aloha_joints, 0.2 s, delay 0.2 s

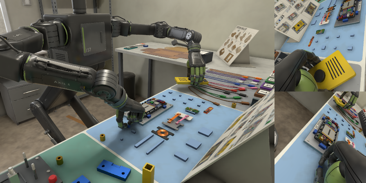R joints 89 62 -105 100 118 -50 -56, 445 -230 1, -1 0 -100, 19 98 -1, 0, tips 18 35 107, 19 55 108, 6 45 63, -11 43 56, -22 42 51. L joints 81 56 -83 90 104 -57 -30, 525 228 53, -2 -1 -100, -53 85 0, 67, tips 15 -7 124, 21 -90 125, 4 -90 125, -13 -90 121, -27 -85 109. Torso joints 326. Base. Camera 765 -709 388, -47 79 -40, 86 51 1
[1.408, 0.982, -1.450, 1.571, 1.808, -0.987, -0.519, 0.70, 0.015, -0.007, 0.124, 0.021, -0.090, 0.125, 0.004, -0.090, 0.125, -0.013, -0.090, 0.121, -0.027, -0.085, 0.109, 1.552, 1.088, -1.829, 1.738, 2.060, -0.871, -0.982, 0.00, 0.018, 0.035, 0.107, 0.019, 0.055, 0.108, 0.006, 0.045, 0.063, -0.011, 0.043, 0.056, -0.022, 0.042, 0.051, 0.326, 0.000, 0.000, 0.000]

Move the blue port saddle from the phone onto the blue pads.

[1.408, 0.982, -1.450, 1.571, 1.808, -0.987, -0.519, 0.54, 0.019, -0.068, 0.100, 0.021, -0.051, 0.119, 0.005, -0.069, 0.122, -0.012, -0.079, 0.121, -0.027, -0.085, 0.109, 1.552, 1.088, -1.829, 1.737, 2.060, -0.870, -0.982, 0.06, 0.018, 0.032, 0.107, 0.018, 0.062, 0.108, 0.006, 0.044, 0.068, -0.010, 0.041, 0.059, -0.022, 0.041, 0.053, 0.326, 0.000, 0.000, 0.000]
